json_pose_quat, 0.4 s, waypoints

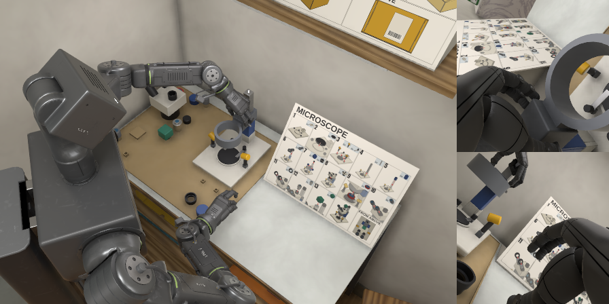R 397 142 88, 58 32 -75, 62 42 66, 55, tips 13 6 104, 20 73 105, 5 73 106, -8 34 55, -18 32 50. L 534 402 172, 24 16 -96, -50 87 2, 53, tips 13 -6 104, 21 -71 106, 4 -71 105, -8 -36 48, -19 -35 44. Base. Camera 149 -554 1278, 21 59 -78, 94 -34 0
{"right": {"position": [0.397, 0.142, 0.088], "rotation": [0.191, 0.445, 0.822, 0.300], "gripper": 0.055, "thumb": [0.013, 0.006, 0.104], "index": [0.020, 0.073, 0.105], "middle": [0.005, 0.073, 0.106], "ring": [-0.008, 0.034, 0.055], "little": [-0.018, 0.032, 0.050]}, "left": {"position": [0.534, 0.402, 0.172], "rotation": [0.137, -0.252, 0.957, 0.048], "gripper": 0.053, "thumb": [0.013, -0.006, 0.104], "index": [0.021, -0.071, 0.106], "middle": [0.004, -0.071, 0.105], "ring": [-0.008, -0.036, 0.048], "little": [-0.019, -0.035, 0.044]}, "base": [0.000, 0.000, 0.000]}

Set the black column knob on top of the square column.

{"right": {"thumb": [0.013, 0.005, 0.104], "little": [-0.018, 0.033, 0.050]}, "left": {"position": [0.530, 0.400, 0.186], "gripper": 0.049, "thumb": [0.013, -0.009, 0.105], "index": [0.020, -0.070, 0.106], "middle": [0.005, -0.069, 0.105], "ring": [-0.008, -0.034, 0.055], "little": [-0.017, -0.033, 0.050]}}
